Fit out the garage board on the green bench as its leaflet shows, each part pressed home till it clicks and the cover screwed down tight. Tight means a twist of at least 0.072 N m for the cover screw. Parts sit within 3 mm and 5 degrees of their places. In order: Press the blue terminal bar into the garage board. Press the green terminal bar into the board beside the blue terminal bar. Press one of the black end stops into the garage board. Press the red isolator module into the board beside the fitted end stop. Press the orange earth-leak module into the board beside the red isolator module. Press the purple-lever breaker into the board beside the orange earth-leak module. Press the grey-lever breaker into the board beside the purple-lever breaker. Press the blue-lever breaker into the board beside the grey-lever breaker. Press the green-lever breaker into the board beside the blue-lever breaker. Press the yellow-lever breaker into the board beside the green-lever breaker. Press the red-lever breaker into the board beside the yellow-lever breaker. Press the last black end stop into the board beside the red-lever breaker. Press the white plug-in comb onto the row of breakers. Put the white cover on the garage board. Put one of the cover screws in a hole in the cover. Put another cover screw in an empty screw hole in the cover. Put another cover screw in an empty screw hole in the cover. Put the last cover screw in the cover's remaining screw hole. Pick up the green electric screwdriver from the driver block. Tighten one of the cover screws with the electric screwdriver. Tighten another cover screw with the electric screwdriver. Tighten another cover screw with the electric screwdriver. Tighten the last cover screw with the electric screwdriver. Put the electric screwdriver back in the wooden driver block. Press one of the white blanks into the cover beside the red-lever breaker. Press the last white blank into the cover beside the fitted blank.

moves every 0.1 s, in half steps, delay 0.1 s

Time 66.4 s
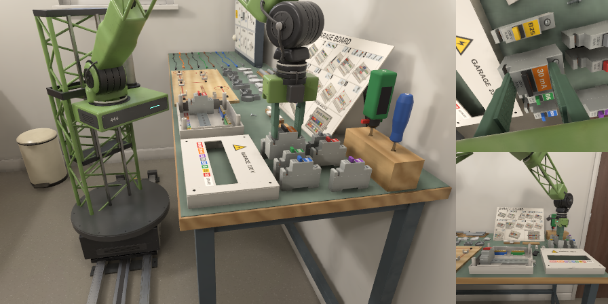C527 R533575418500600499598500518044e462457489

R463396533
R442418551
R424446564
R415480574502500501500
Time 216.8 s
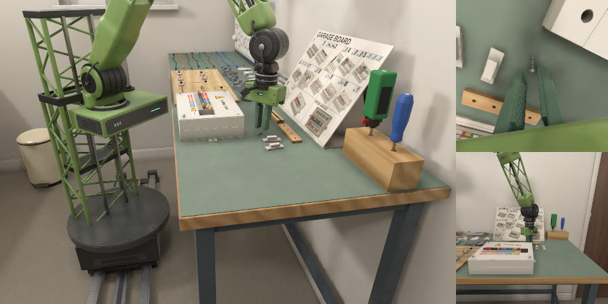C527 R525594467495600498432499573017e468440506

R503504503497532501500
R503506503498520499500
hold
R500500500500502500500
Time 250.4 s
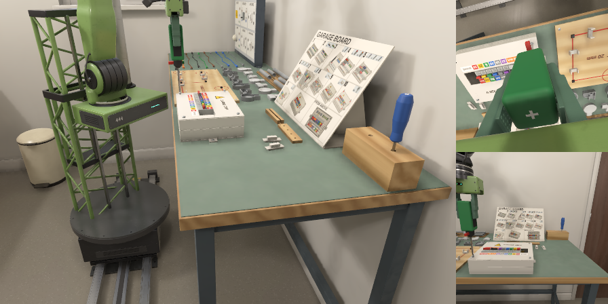C527 R458539515500600500478500598041e385403567

hold
R500516500
hold
R500516500
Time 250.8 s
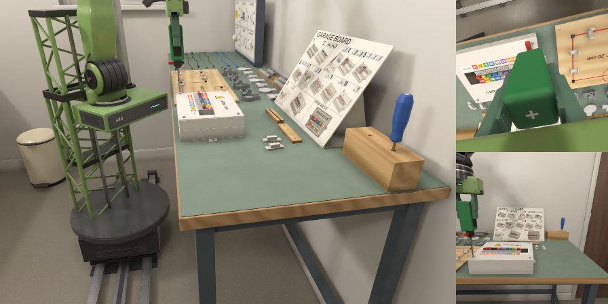C527 R458540515500600500478500598041e385403567

hold
hold
R500516500
hold
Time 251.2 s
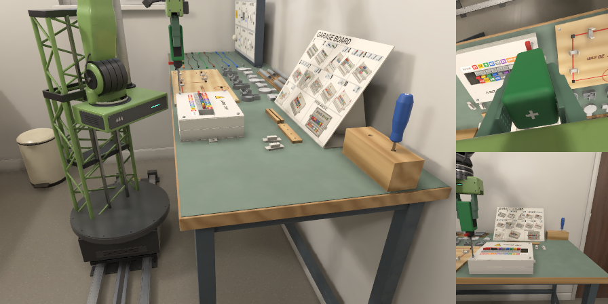C527 R458540515500600500478500598041e385403567

hold
hold
hold
hold
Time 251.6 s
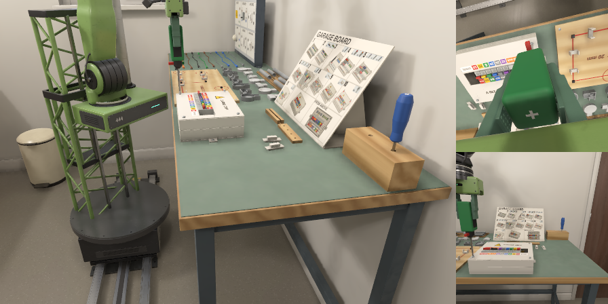C527 R458540515500600500478500598041e385403567

hold
R500514500
hold
R500514500
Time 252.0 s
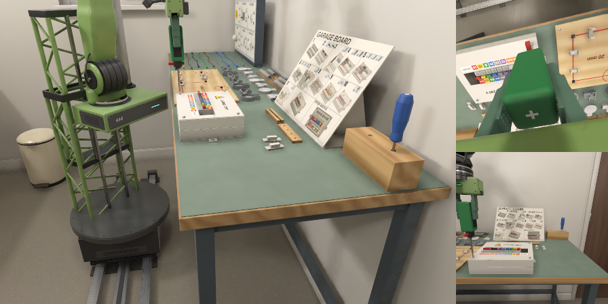C527 R458540515500600500478500598041e386403567

hold
hold
hold
R500514500
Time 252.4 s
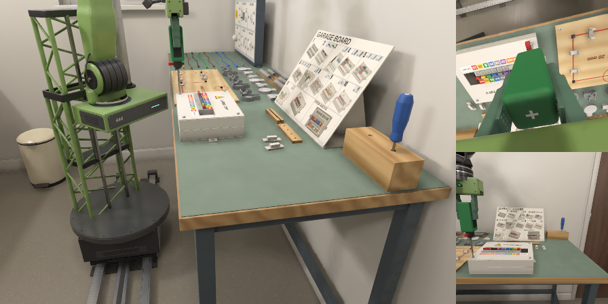C527 R458540515500600500478500598041e386403567

hold
hold
hold
hold
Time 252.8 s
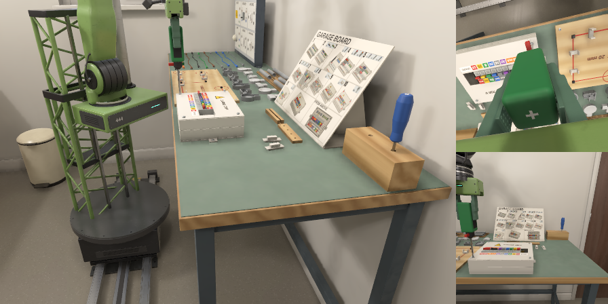C527 R458541515501600500477500597041e386403567

hold
hold
R500512500
hold
